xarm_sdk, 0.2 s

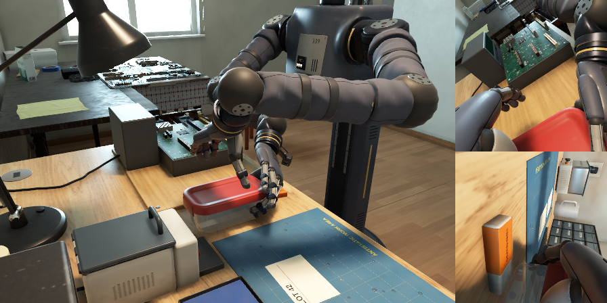R 511 286 12, 82 7 -57, -6 100 4, 69, tips 16 5 125, 21 89 125, 4 90 125, -17 142 101, -38 122 87. L 554 282 98, -10 -5 -99, -1 100 -5, 96, tips 15 26 115, 21 -120 115, 4 -120 117, -13 -121 113, -28 -116 93. Camera 856 861 408, -43 -82 -38, -88 47 -1
right.set_servo_cartesian([511.5, 285.6, 12.2, 176.4, 55.0, -179.6])
right.set_gripper_position(612)
right.move_thumb(15.6, 5.2, 125.0)
right.move_index(20.9, 88.6, 125.2)
right.move_middle(4.0, 89.9, 125.0)
right.move_ring(-17.3, 141.5, 100.7)
right.move_little(-37.5, 121.9, 87.1)
left.set_servo_cartesian([554.0, 282.4, 97.7, -177.4, -5.9, -179.9])
left.set_gripper_position(850)
left.move_thumb(15.1, 26.3, 115.0)
left.move_index(20.9, -119.8, 115.3)
left.move_middle(3.9, -120.1, 116.6)
left.move_ring(-12.5, -120.8, 112.8)
left.move_little(-28.1, -115.9, 93.4)

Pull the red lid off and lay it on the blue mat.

right.set_servo_cartesian([511.2, 285.7, 12.1, 176.3, 55.0, -179.7])
right.set_gripper_position(482)
right.move_thumb(18.9, 59.0, 110.7)
right.move_index(19.9, 64.7, 123.2)
right.move_middle(4.3, 67.7, 121.0)
right.move_ring(-17.2, 142.2, 100.9)
right.move_little(-38.7, 125.2, 82.8)
left.set_servo_cartesian([549.6, 284.9, 81.5, -177.4, -5.9, -179.9])
left.move_thumb(15.1, 21.3, 118.0)
left.move_index(20.9, -114.8, 119.3)
left.move_middle(3.9, -115.1, 120.6)
left.move_ring(-12.5, -115.8, 116.8)
left.move_little(-28.1, -110.9, 97.4)
